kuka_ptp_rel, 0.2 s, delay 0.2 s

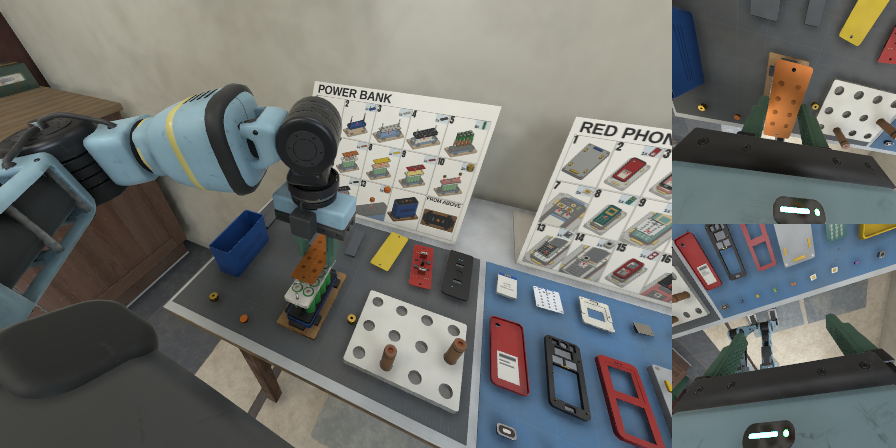R joints 137 70 -79 127 -68 107 -119, 371 -313 228, 0 0 -100, 0 -100 0, 110. L joints 118 48 -81 116 92 -98 72, 457 210 114, -1 1 -100, 7 -100 -1, 41. Torso joints 360. Base. Head 28 43. Camera 204 39 464, 64 34 -68, 47 -88 0

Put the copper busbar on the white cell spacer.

L: PTP_REL {A1 -0.41, A2 0.55, A3 0.03, A4 1.82, A5 -0.13, A6 0.19, A7 1.25}
L: GRIP(33.1)
